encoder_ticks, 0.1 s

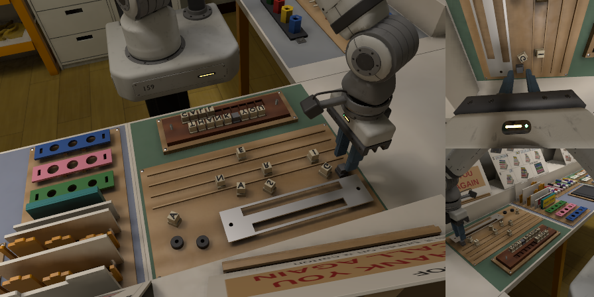R joints -28 39 89 0 52 115, 588 279 853, 0 0 -100, -100 -4 0, 26. Torso joints 415. Camera 922 -12 1349, -64 13 -75, 27 96 -6
1731,2491,3057,2048,2644,3361,26,415

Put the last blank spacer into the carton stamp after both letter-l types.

1731,2493,3060,2049,2636,3360,26,415
